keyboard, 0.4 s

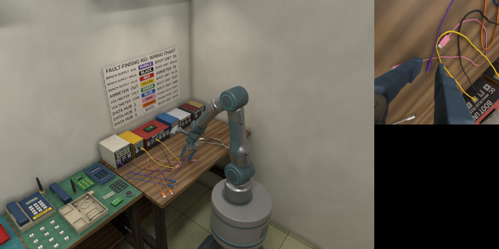R -42 1042 1366, -38 92 10, -89 -39 24, 32. Base. Camera 1087, -1 51 86, 100 1 0

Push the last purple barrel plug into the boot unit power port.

> d2 f8 w14 q1 x15
